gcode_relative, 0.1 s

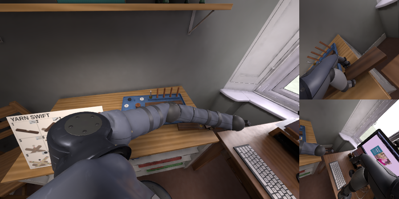R 481 -201 407, 0 0 -100, 100 6 0, 96, tips 15 -12 123, 21 106 124, 4 106 125, -13 107 122, -28 104 102. L 642 54 42, -6 8 -100, -67 -74 -2, 38, tips 15 -21 124, 23 -74 125, 6 -74 125, -10 -43 56, -22 -41 51. Base. Head 46 44. Camera 108 59 638, 50 52 -69, 72 -69 0

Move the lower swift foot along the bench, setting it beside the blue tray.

T2 G91 G1 X0.5 Y-0.9 Z-1.5 A0.0 B0.1 C-0.2 S23.1
